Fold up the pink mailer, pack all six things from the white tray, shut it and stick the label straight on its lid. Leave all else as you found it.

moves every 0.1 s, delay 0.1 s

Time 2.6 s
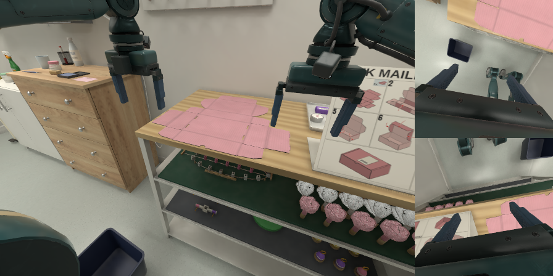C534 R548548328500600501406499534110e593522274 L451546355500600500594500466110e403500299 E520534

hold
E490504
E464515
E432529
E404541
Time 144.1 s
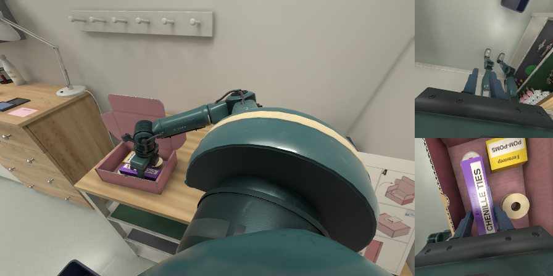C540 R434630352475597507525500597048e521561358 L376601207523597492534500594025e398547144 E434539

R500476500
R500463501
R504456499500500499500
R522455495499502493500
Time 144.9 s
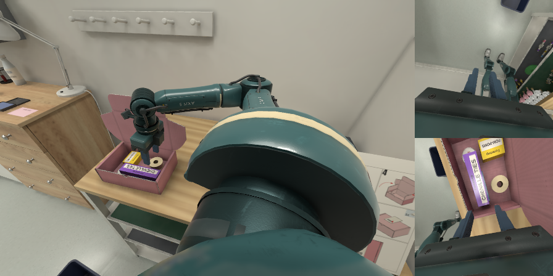C540 R450604350488599507529497596048e531550358 L376601207523597492534500594025e398547144 E434539

R573496501498504487500
R573502505497504489500e551470475
R572505507497503490500
R571508510497502491500
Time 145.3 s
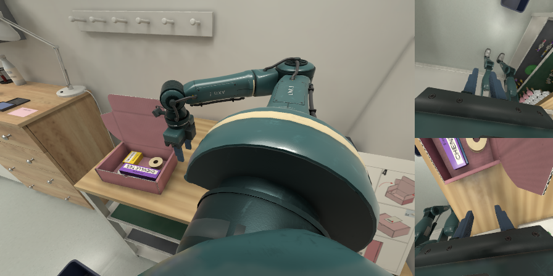C540 R480601350505600504535494594048e552537350 L376601207523597492534500594025e398547144 E434539

R571510512497502492500
R570511515497502493500
R568512517497501493500e523480470
R567513520497500493500e517485475
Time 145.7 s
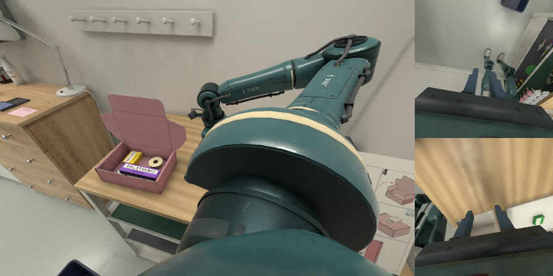C540 R509605355516599500537494593048e568524336 L376601207523597492534500594025e398547144 E434539

R566513522497500494500e512488480
R564512525497500494500e508492486
R564511528497499494500e505497492
R562511531497499495500
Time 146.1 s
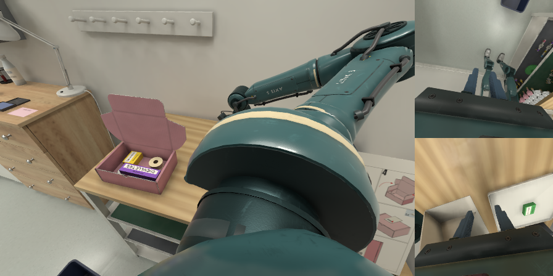C540 R534610363524597496537495593048e574519327 L376601207523597492534500594025e398547144 E434539

R560510533497499495500
R559509536497498495500
R557507539496498496500e494514514
R554505542497498496500e491520519
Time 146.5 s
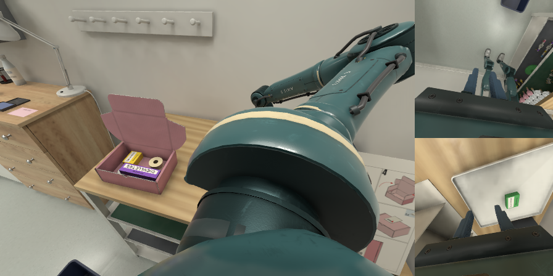C540 R563615378532594491535497594048e573520328 L376601207523597492534500594025e398547144 E434539

R548503541497498496500e488522521
R530501527
R510500511
R499500502501499500500
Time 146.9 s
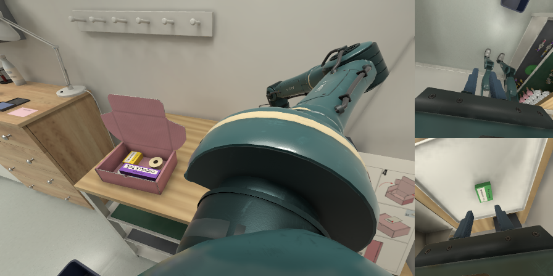C540 R582617393536592487533500594048e569528336 L376601207523597492534500594025e398547144 E434539

hold
R500504501500500500514
R504519500
R507536498
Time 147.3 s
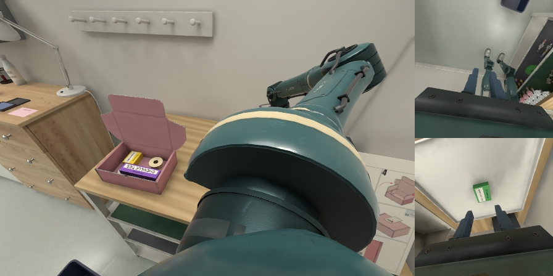C540 R582618394536592488532500595054e569529336 L376601207523597492534500594025e398547144 E434539

R506540498
R504534499
R501524500
R500516500
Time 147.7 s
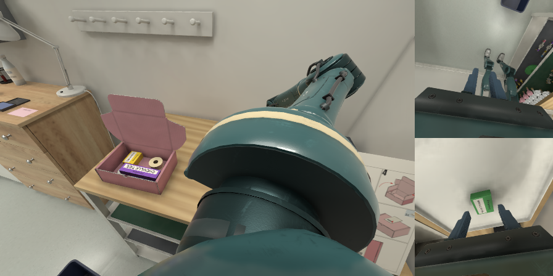C540 R585631393536592487533500595062e565535341 L376601207523597492534500594025e398547144 E434539

R499509501
R500503500
hold
hold
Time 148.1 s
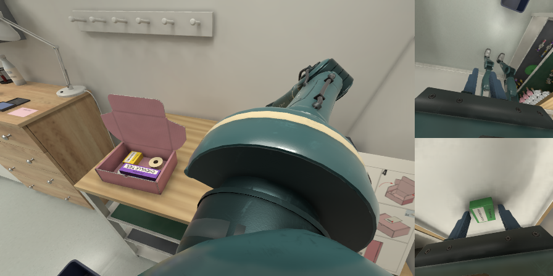C540 R585637393536592487533500595062e563537343 L376601207523597492534500594025e398547144 E434539

R500500500500500500493
hold
R500500500500500500493
hold
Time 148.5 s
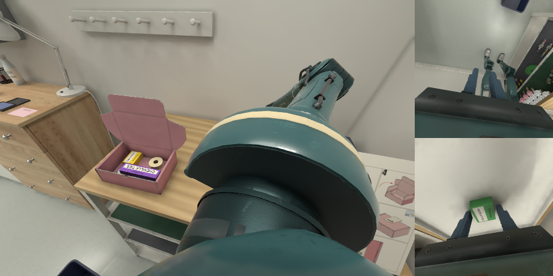C540 R585637393536592487533500595055e563537343 L376601207523597492534500594025e398547144 E434539

R499500500500500500493
R500500500
R500500500500500500493
hold
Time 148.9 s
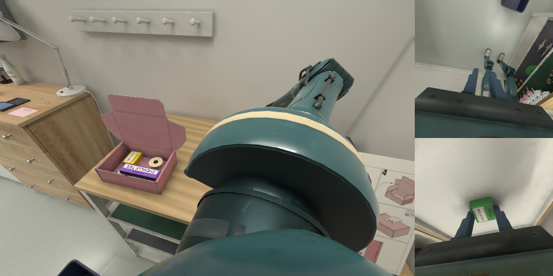C540 R585637393536592487533500595044e563537343 L376601207523597492534500594025e398547144 E434539

R500500500500500500493
hold
R500499500
R500494500
R500487500
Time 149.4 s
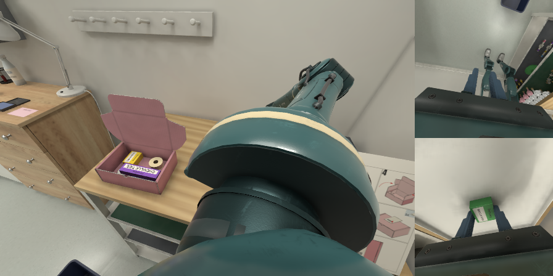C540 R585637393536592487533500595042e563537343 L376601207523597492534500594025e398547144 E434539

R500474499e512488488
R496464498500499500500e515482483
R476468490500497501500e514479482
R453478482500495502500e509478485
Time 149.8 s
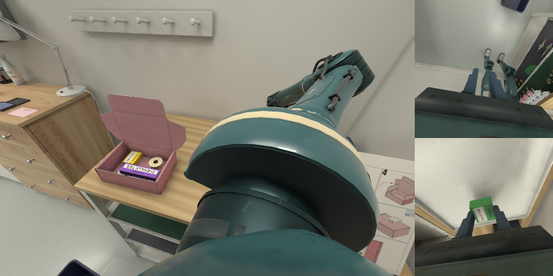C540 R584627393536593488532500595042e568532338 L376601207523597492534500594025e398547144 E434539

R440484477500494503500e507482487
R438484475500493503500e505486490
R439483474500492504500e504488491
R440482474500491504500e502491494
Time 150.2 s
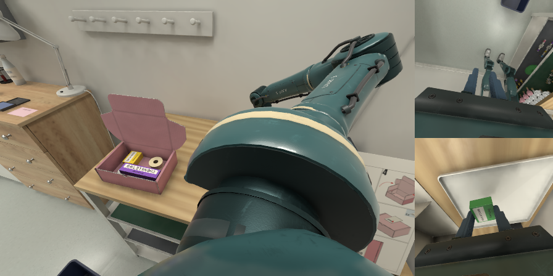C540 R559617383534594493522500598042e571524333 L376601207523597492534500594025e398547144 E434539

R441481474500490504500e501495497
R442480473500489504500e500498499
R442478472501488504500e498500502
R443477472501486504500e495503506
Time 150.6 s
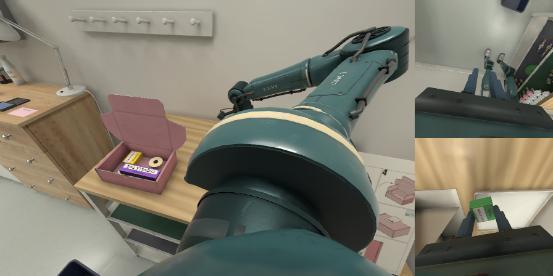C540 R535608372529596499506499600042e572521331 L376601207523597492534500594025e398547144 E434539

R442475472501484504500e495505509
R444475472501481504500e490510514
R443475474501476503500e484515521
R442476477502472502500
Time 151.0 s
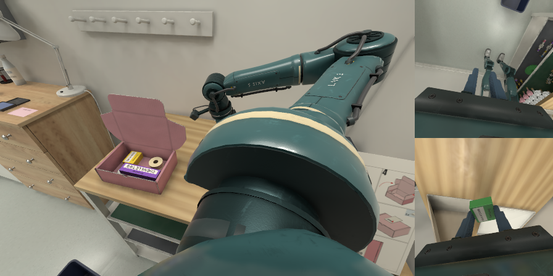C540 R515599361524597507485496599042e569523334 L376601207523597492534500594025e398547144 E434539

R441483483502468500500
R441492491502465499500
R439504502502465497500
R437514509503467496500
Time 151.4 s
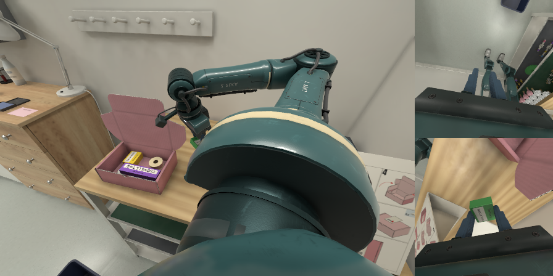C540 R487591354517596522438493578042e556533348 L376601207523597492534500594025e398547144 E434539

R438521514503471496500
R440525517503475496500
R441528519503478496500e445535507
R441530519503480495500e447528503
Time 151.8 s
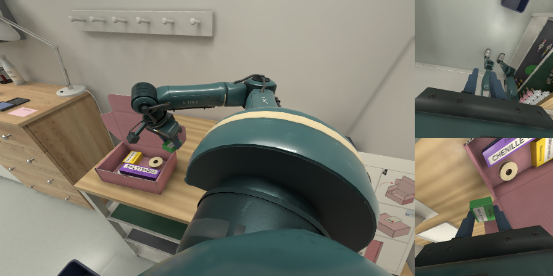C540 R462600360512594531412496548042e531551358 L376601207523597492534500594025e398547144 E434539

R442530519503482496500
R447528518502485497500
R466518513501490498500
R488506506
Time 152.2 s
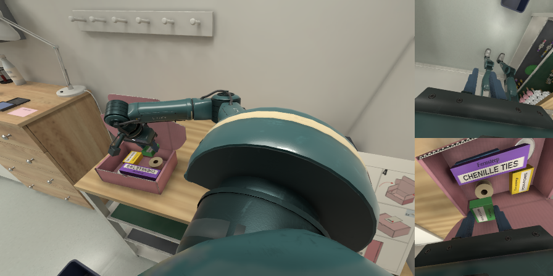C540 R441610367510593536404500528042e510562357 L376601207523597492534500594025e398547144 E434539

hold
R501500501
R500503501
R501514504500501500500
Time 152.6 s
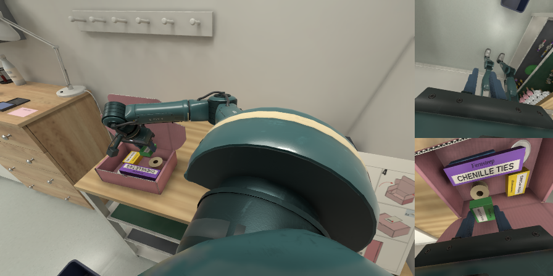C540 R437612368509592537403500524042e507563357 L376601207523597492534500594025e398547144 E434539

R502526507
R502532505
R501532502
R500524500501500500500
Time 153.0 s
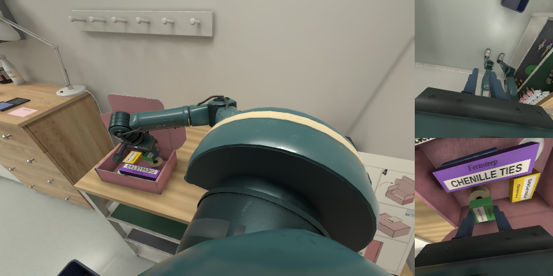C540 R438622370510593537403500525042e507565356 L376601207523597492534500594025e398547144 E434539

R500516500
R500508500
R501505500
hold
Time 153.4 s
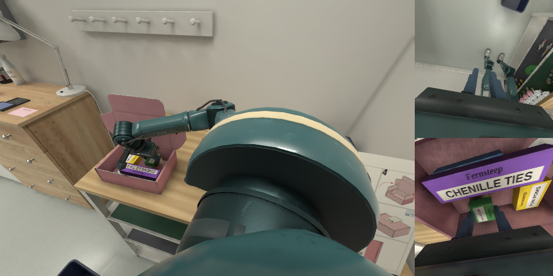C540 R438628370510592537403500525042e507568355 L376601207523597492534500594025e398547144 E434539

hold
hold
R500500500500500500515
R500500500500500500510
hold
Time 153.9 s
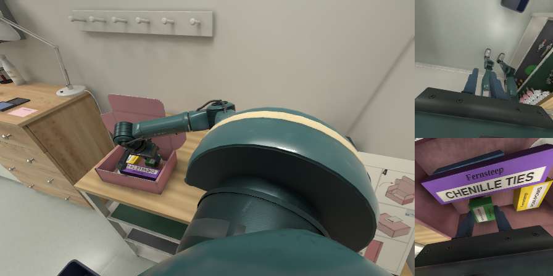C540 R438629370510592537403500525043e507568355 L376601207523597492534500594025e398547144 E434539

hold
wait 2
R500494500
R500484500
R499471500
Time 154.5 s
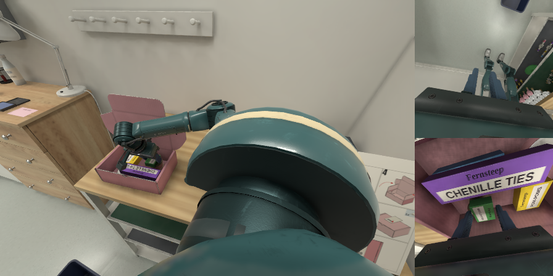C540 R438628370510592537403500525052e507568356 L376601207523597492534500594025e398547144 E434539

R499460500
R494457488496502502500
R486461465491504505500
R478467448487506507500
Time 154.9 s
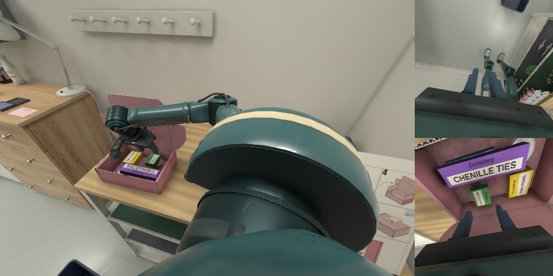C540 R437613368509593535403499526052e507563357 L376601207523597492534500594025e398547144 E434539

R475469442486507507500e478495498
R476469443485507507500e477486499
R476468443485507507500e477481499
R476468443485507507500e476483497
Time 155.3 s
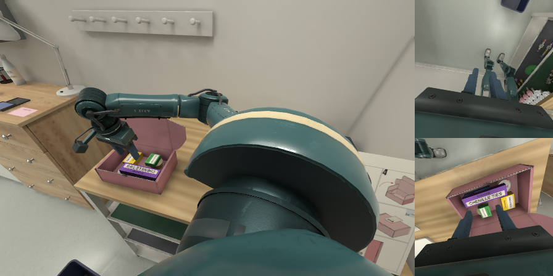C540 R428599346501599516406495535052e499560356 L376601207523597492534500594025e398547144 E434539

R475467441484507506500e473488494
R476468442484507505500e473487493
R476467443484507505500e472488491
R476467443484507505500e472491489
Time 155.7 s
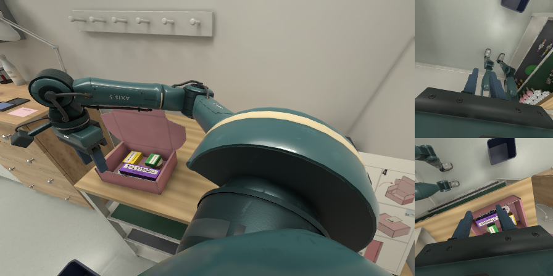C540 R418586321493600494411496545052e487554354 L376601207523597492534500594025e398547144 E434539

R476466442484507505500e470494486
R482474456488505504500
R490487477493502502500
hold
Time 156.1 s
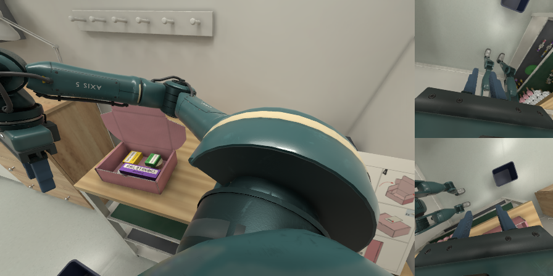C540 R409572299486596475415501553052e476550349 L376601207523597492534500594025e398547145 E434539

R500501501
hold
hold
hold
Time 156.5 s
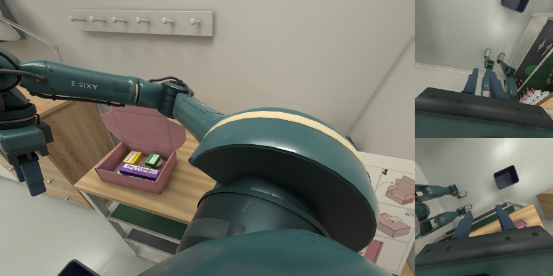C540 R409572298485595473415502553052e475551349 L376601207523597492534500594025e398547144 E434539

B501501496
B503504489
B505507480
B507510471
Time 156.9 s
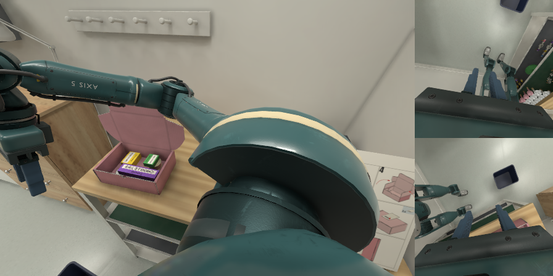C540 R409572298485595473415502553052e475551349 L376601207523597492534500594025e399547144 E434539

B508512463
B510514456
B512516449
B515518442
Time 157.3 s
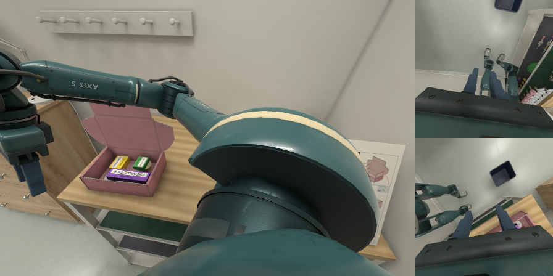C540 R409572298485595473415502553052e474551349 L376601207523597492534500594025e401547143 E434539

B516520437
B517522431
B518523426
B519525422
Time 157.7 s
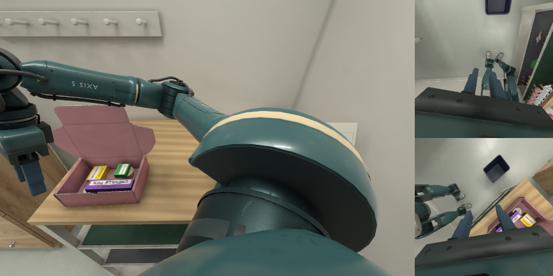C540 R409572298485595473415502553052e473551349 L376601207523597492534500594025e402547142 E434539

B520526419
B521526416
B522526415
B522527414
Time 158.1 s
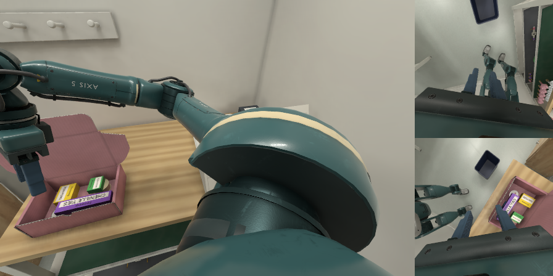C539 R409572298485595473415502553052e473551349 L376601207523597492534500594025e402547142 E434539

B522527414
B521526415
B521526417
B520525420
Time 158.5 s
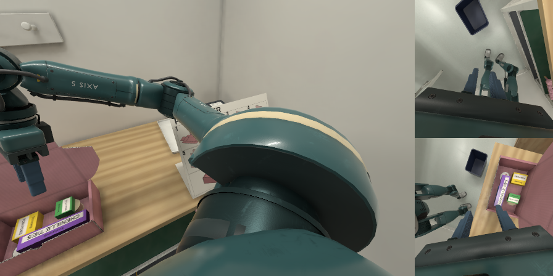C540 R409572298485595473415502553052e473551349 L376601207523597492534500594025e402547142 E434539

B519524423
B518523427
B517521433
B515520437
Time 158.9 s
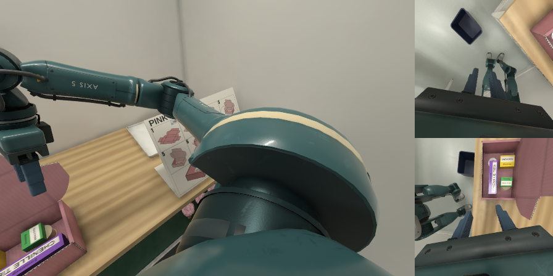C540 R409572298485595473415502553052e473551349 L376601207523597492534500594025e402547143 E434539

B514518443
B512516450
B510513458
B508511466
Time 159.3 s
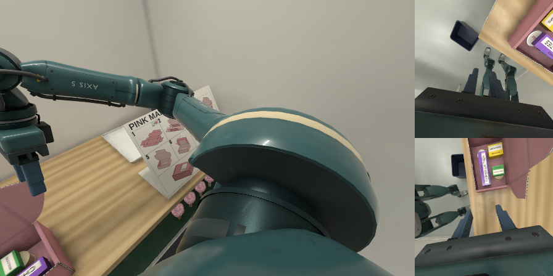C540 R409572298485595473415502553052e474551349 L376601207523597492534500594025e400547143 E434539

B506509473
B504506482
B502503490
hold
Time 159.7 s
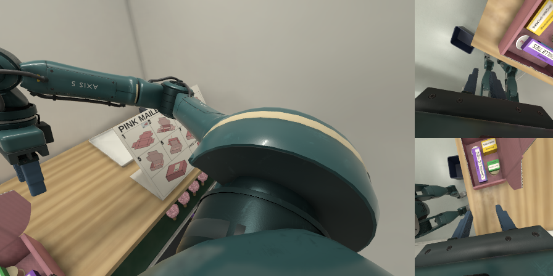C540 R409572298485595473415502553052e475551349 L376601207523597492534500594025e399547144 E434539

hold
hold
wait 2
E507501
E527502
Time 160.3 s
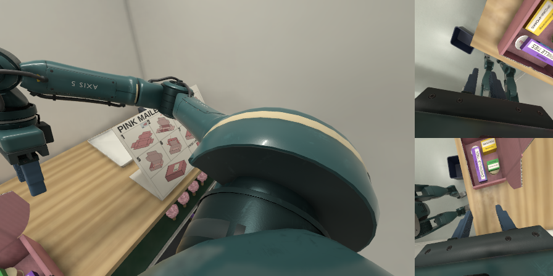C540 R409572298485595473415502553052e475551349 L376601207523597492534500594025e398547144 E434539

E558503
E592505
E622507
E642508
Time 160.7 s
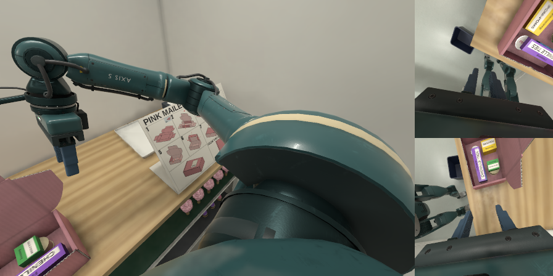C540 R423571313480595476427502568052e498550350 L374600230521597488551500586025e384547164 E445540

E651509
E648509
E633508
E608506
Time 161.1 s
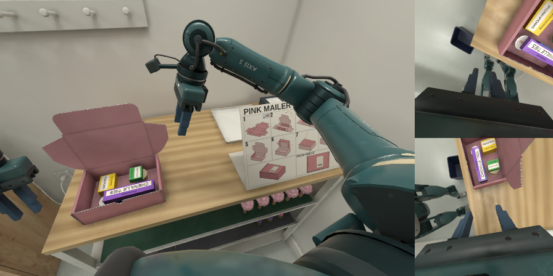C542 R485571340470595492479502598052e568550328 L397600300510597478591500541025e368546240 E480542

E573504
hold
hold
hold
